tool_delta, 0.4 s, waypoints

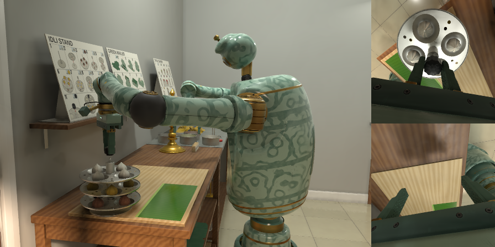R 8 254 1565, -3 99 -17, 99 1 -13, 110. L -251 230 1034, 0 100 0, -53 0 85, 33. Base. Camera 448, 0 14 99, 100 -1 0

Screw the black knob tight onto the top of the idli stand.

R500500500 L500500515500500501490 B500500500
